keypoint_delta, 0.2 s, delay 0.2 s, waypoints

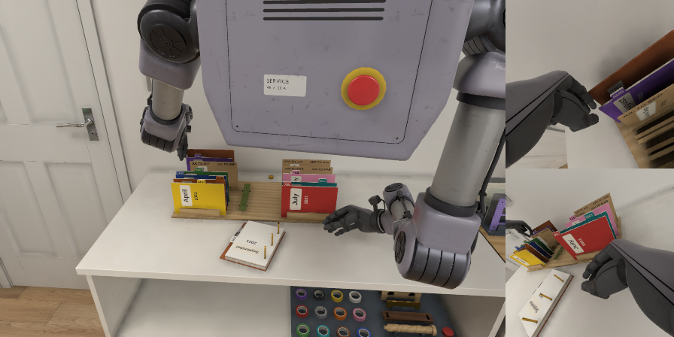R 211 608 804, -88 47 3, 11 15 98, 4, tips 15 37 125, 21 57 125, 5 57 125, -12 57 122, -30 58 110. L -281 550 1176, 0 100 1, -9 1 -100, 9, tips 15 -35 125, 21 -59 126, 5 -59 126, -11 -40 66, -27 -38 59. Base. Camera 690, -1 46 89, 100 2 0

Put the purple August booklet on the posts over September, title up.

R500500500500501504499499496t500500500i500500500m500499500r499501500l500500500 L514503499502501503500501494t500500500m500500500r500500500l500500500 B500501500
